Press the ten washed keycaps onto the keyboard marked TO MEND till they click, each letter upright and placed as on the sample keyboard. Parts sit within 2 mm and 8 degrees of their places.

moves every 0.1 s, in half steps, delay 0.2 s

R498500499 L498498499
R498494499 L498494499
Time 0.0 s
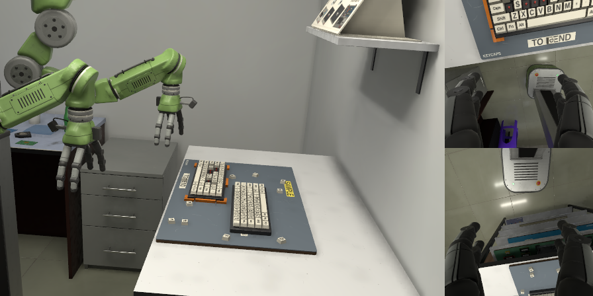C518 R419609519500600500522500598126t518426647i518574647m482574647r482426647e349573500 L464609618500600500478500402126t518574647i518426647m482426647r482574647e393572602

R498480499e500482500 L498480499e500482500
R498464499e500466500 L498464499e500466500
R498450499e502458501 L498450499e500454500
R498450499e502456501 L498450499e500452500
R498452499e500456500 L498452499e500452500
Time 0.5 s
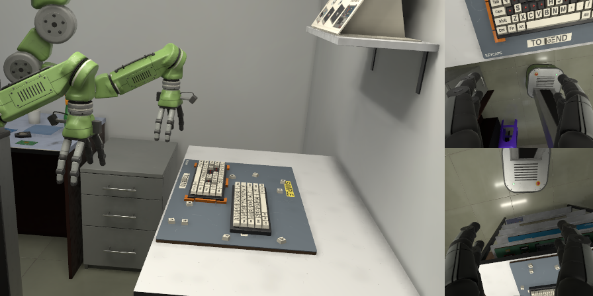C518 R419603519500600500522500598126t518426647i518574647m482574647r482426647e349569500 L464604618500600500478500402126t518574647i518426647m482426647r482574647e393568602

R498456499e498456499 L498456499e500456500
R498466499e496458499 L498464499e498464499
R498482501e496474499 L498480499e498480499
hold
R498498499
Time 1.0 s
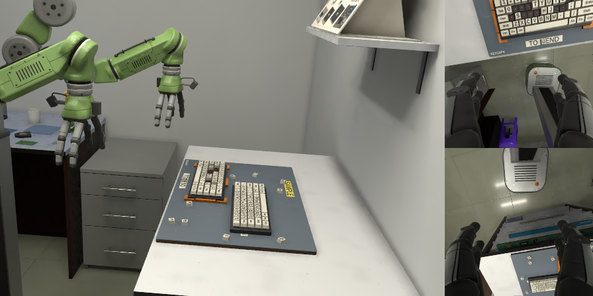C518 R419592519500600500522500598126t518426647i518574647m482574647r482426647e349557500 L464592618500600500478500402126t518574647i518426647m482426647r482574647e393556602

hold
hold
hold
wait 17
R507500496t500501500i500499500m500499500r500501500 L506490487499500498500t500499500i500501500m500501500r500499500
R524502490500498500500t500507500i500494500m500494500r500506500 L520480466498502493500t500493500i500507500m500507500r500493500
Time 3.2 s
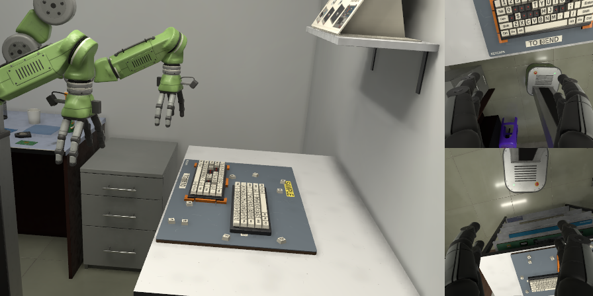C518 R419592519500600500522500598126t518426647i518574647m482574647r482426647e349556500 L464592618500600500478500402126t518574647i518426647m482426647r482574647e393555602

R558506479501494502500t500512500i500488500m500488500r500512500e517504505 L547470424497504482500t500488500i500512500m500512500r500488500e522512490
R593508467501490504500t500511500i500489500m500489500r500511500 L568466382495506474500t500489500i500511500m500511500r500489500e528524483
R621500458500488506500t500508499i500490499m500490499r500510499 L554466359493508469500t500492500i500511500m500511500r500489500e507522477
R634488454500488506500t500506500i500489500m500489500r500511500e577494508 L526470353489508466500t500494500i500511500m500511500r500489500e480528475
R627470456501488502500t500505500i500489500m500489500r500511500 L483476366489508468500t500495500i500511500m500511500r500489500e449538483
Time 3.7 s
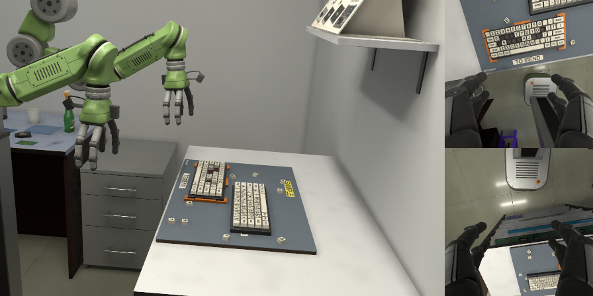C518 R437593513496600500516500599103t518440647i518560647m482560647r482440647e367554503 L476585595517599497474501403104t518560647i518440647m482440647r482560647e397558598

R612456460499490504500t500506500i500488500m500488500r500512500 L448484387488508469500t500495500i500511500m500511500r500489500
R577458472499494502500t500507500i500489496m500489496r500511496 L445494424492506479500t500493500i500511496m500511496r500489496
R539472487501496498500t500508500i500488491m500488491r500511491 L464498460495504488500t500492500i500511492m500511492r500489492
R516486496t500508500i500487485m500487485r500513485 L483500487497502495500t500491500i500512486m500512486r500488486
Rt500509496i500489488m500489488r500512488 L495500496t500491496i500512488m500512488r500488488
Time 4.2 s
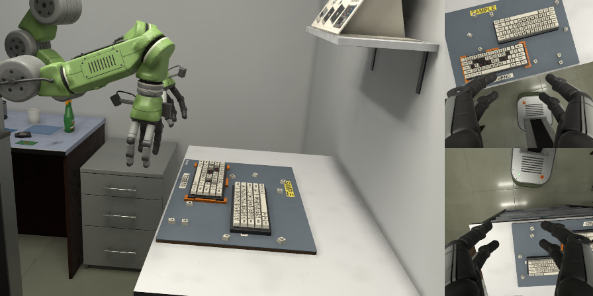C518 R461586504492600501509500600077t518449647i518543645m482543645r482457645e391545503 L470582570538592489469501405078t518551647i518457645m482457645r482543645e385565596

Rt500509492i500490493m500490493r500511493 L498502499t500491492i500511492m500511492r500489492
R498500499t500509489i500490498m500490498r500510498 Lt500491489i500510497m500510497r500490497
Rt500512488i500494499m500494499r500506499 Lt500489488i500506499m500506499r500494499
Rt500510492i500496500m500496500r500504500 Lt500490492i500505500m500505500r500495500
R496498501t500508496i500498500m500498500r500502500 L496496501t500492496
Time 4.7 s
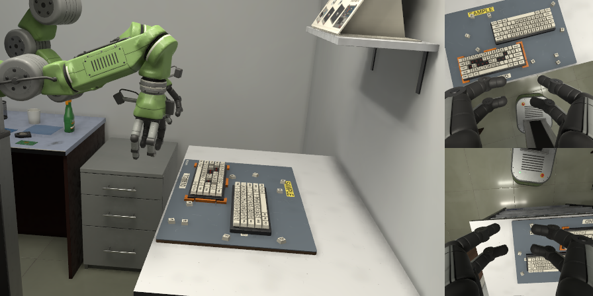C518 R463585504493600501508500600044t518465637i518525631m482525631r482475631e393544503 L469582569539591488469501405045t518536637i518475631m482475631r482525631e383566597

R496498501t500507499 L494496500t500494499
Rt500501499i500494498m500494498r500505498 Lt500495500
Rt500501500i500499500m500499500r500500499 Lt500496500
Rt500501499i500498499m500498499r500502499
Rt500503500i500502501m500502501r500498501
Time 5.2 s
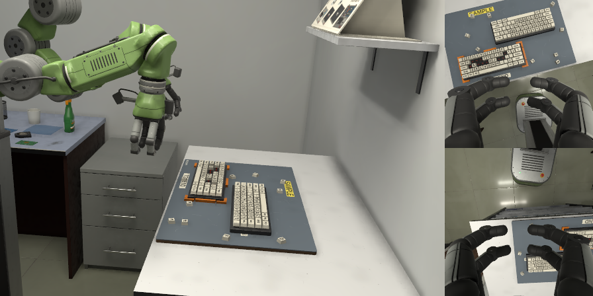C518 R462585504493600501508500600028t518475631i518520630m482520630r482480630e393544503 L468582569539591488469501405029t518523631i518478631m482478631r482522631e382566597

B502501501
L498498501 B509504504
Ri500501500m500501500 B519509509
B530515515
B538519520
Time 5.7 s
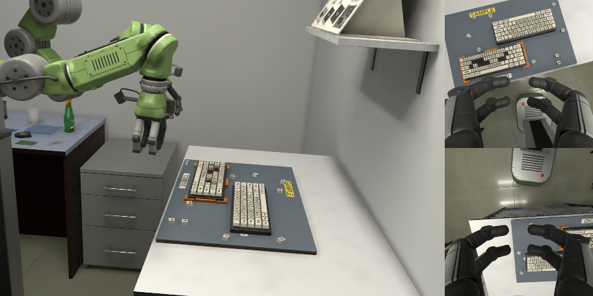C518 R464585505494600501507499600027t518478631i518521631m482521631r482478630e394544503 L469581570539591488469501405028t518522631i518478631m482478631r482522631e384566597

B545523523
B550525525
B552526525
R496498501 B551526525
B548525524
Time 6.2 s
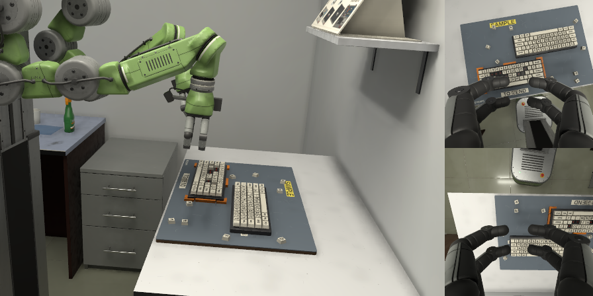C518 R494585522493600500499500600027t518478631i518522631m482522631r482478631e421544513 L494582587539591491477501403028t518522631i518478631m482478631r482522631e403566606

B543522522
B536518519
B527514514
B518509509
hold
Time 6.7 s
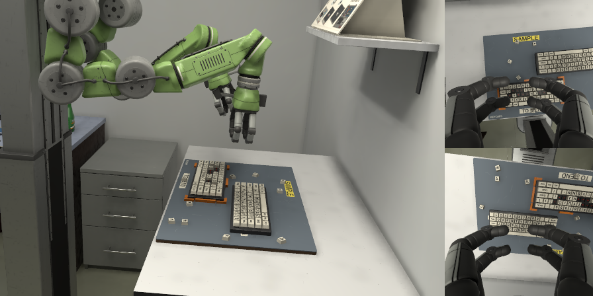C518 R523586542493600499491500600027t518478631i518522631m482522631r482478631e453544528 L517582607540592494485500401028t518522631i518478631m482478631r482522631e426566619

hold
hold
hold
hold
hold
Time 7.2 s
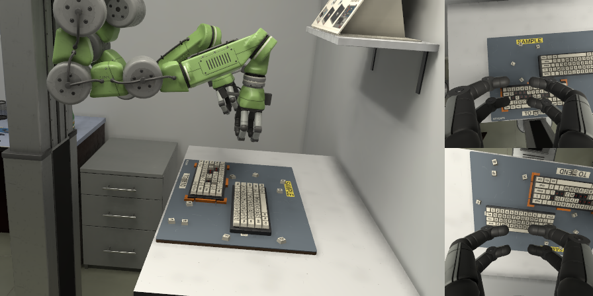C518 R523585543493600500490500600027t518478631i518522631m482522631r482478631e455544529 L517581608540591495486501401028t518522631i518478631m482478631r482522631e428566620

hold
hold
hold
hold
R501510498 L501510498
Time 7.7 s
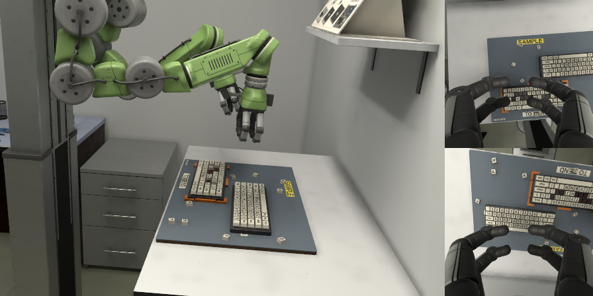C518 R524585543493600500490500600027t518478631i518522631m482522631r482478631e455544529 L518582609540592495486500401028t518522631i518478631m482478631r482522631e429566620

R511528499 L511528499
R523544500 L525544499
R531550501e522526502 L534552499e509512496
R525544499e516516503 L525546499
R513532500e506508500 L513532500499502498500e502508501
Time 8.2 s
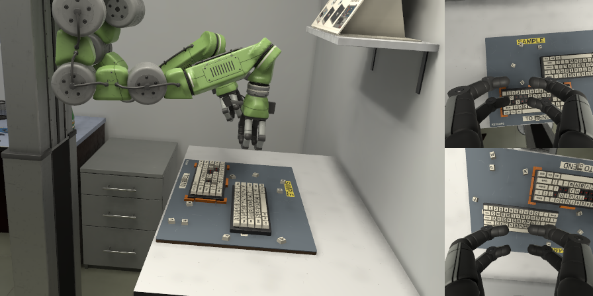C518 R527592543493600500490500599027t518478631i518522631m482522631r482478631e458548529 L522589608540592495486500401028t518522631i518478631m482478631r482522631e430568620

R502516499 L502516501
hold
hold
hold
hold
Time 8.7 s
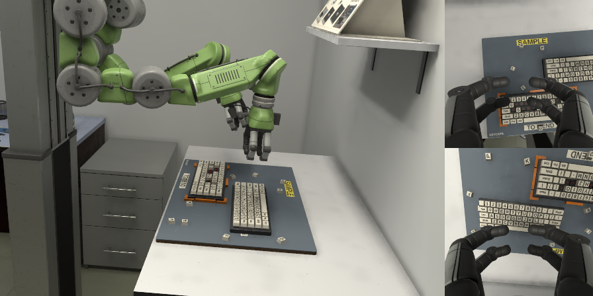C518 R530598543493600500490500599027t518478631i518522631m482522631r482478631e460550529 L525595608541591494485500401028t518522631i518478631m482478631r482522631e430570620

hold
hold
hold
L498498499
hold
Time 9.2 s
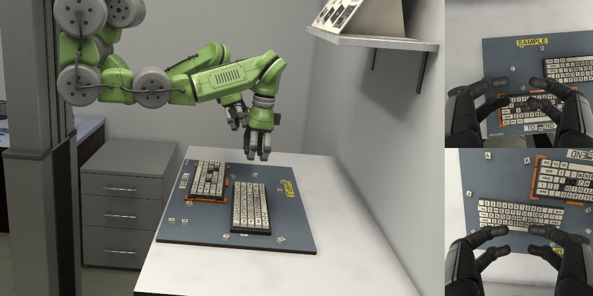C518 R531598543493600500490500600027t518478631i518522631m482522631r482478631e460550529 L525595608541591494485500401028t518522631i518478631m482478631r482522631e430570620

hold
hold
R495502490498506499500 L502504499501506502500
R489506472499516498500 L508510500501516504500
R480512434499538498500 L525520501503538511500
R468518395499562496500 L542528500507560519500
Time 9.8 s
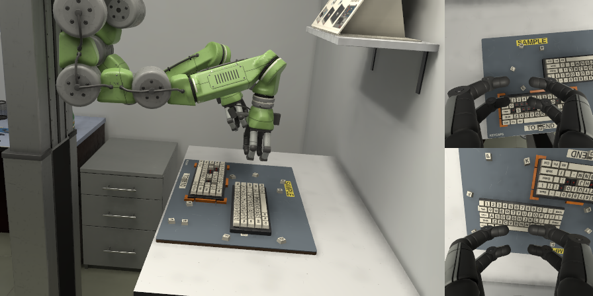C518 R530598542493600499492500600027t518478631i518522631m482522631r482478631e460550529 L525595608540592494483500401028t518522631i518478631m482478631r482522631e431570620

R460522365499578496500 L559534498514580523500
R454526351499586496500 L570540497518590524500
R449530346497590495500 L574546497521594521500
R446530349495592496500 L574552495524596517500
R445530353495592496500 L576556491530596511500
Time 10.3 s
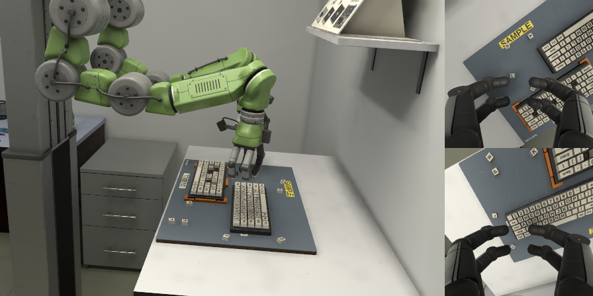C518 R522603514497600502547500588027t518478631i518522631m482522631r482478631e448554520 L537604608516598486432500427028t518522631i518478631m482478631r482522631e454565620

R443530354494590498500 L574556488532594505500
R443530354492590498500 L569556485529588500500
R443526358492590500500 L561554484526580495500
R446524372494584500500 L543554488521560494500
R455518391494570500500 L523550494512534493500
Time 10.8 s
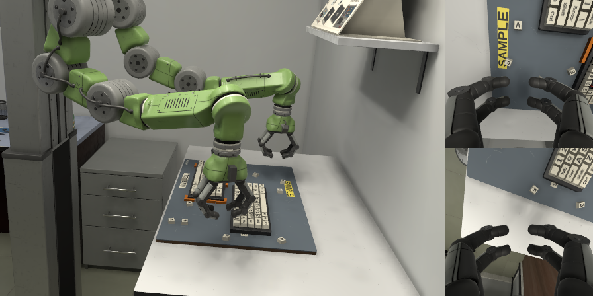C518 R508612474501600499597500523027t518478631i518522631m482522631r482478631e440557511 L557619606499600505400499505028t518522631i518478631m482478631r482522631e481559613

R469512428494548500500 L509544498506516495500
R483506464496526501500 L499538502
R493502490498510501500 L499526502
R499498498 L497518503
hold
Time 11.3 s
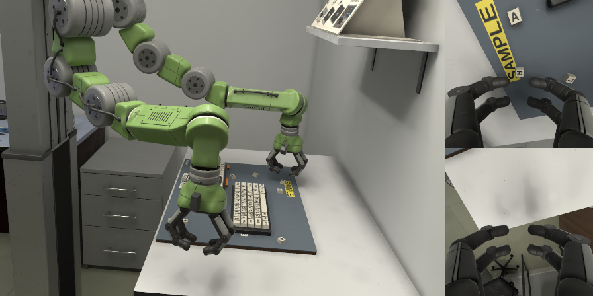C518 R498617450499600496595500469027t518478631i518522631m482522631r482478631e441557503 L564631604504599515406499535028t518522631i518478631m482478631r482522631e486559609

Re502528501 L498502501e498510501
Re502526499 Le500506500
hold
hold
hold
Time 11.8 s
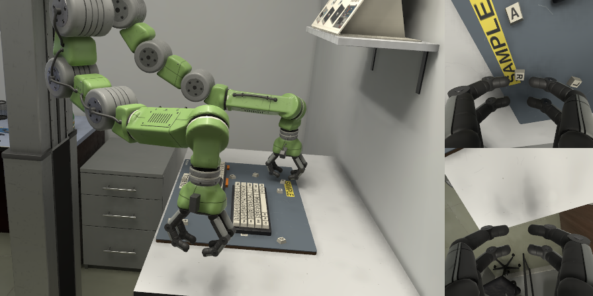C518 R498617449498600495595500467027t518478631i518522631m482522631r482478631e441560503 L564634604505599515406499535028t518522631i518478631m482478631r482522631e486561609

hold
R499496504 L497498503
hold
R499498504 L497498503
hold
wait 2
